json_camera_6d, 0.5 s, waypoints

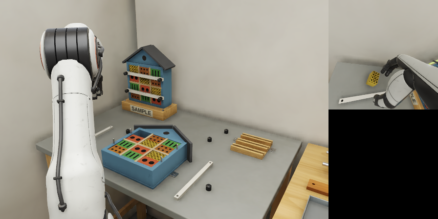R -315 4 1152, 4 93 36, -38 -32 86, 80, tips 21 16 177, 34 117 178, 9 118 178, -14 57 94, -30 55 84. Base. Camera 1384, -2 -92 -39
{"arm": {"position": [-0.315, 0.004, 1.152], "rotation": [-0.922, 0.171, -0.346, -0.385, -0.322, 0.865], "gripper": 0.080, "thumb": [0.021, 0.016, 0.177], "index": [0.034, 0.117, 0.178], "middle": [0.009, 0.118, 0.178], "ring": [-0.014, 0.057, 0.094], "little": [-0.030, 0.055, 0.084]}, "base": [0.000, 0.000, 0.000]}

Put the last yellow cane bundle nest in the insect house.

{"arm": {"position": [-0.347, 0.018, 1.185], "rotation": [-0.852, 0.215, -0.478, -0.524, -0.320, 0.789], "gripper": 0.080, "thumb": [0.021, 0.016, 0.177], "index": [0.033, 0.117, 0.178], "middle": [0.009, 0.118, 0.178], "ring": [-0.014, 0.057, 0.093], "little": [-0.030, 0.055, 0.084]}, "base": [0.000, 0.000, 0.000]}
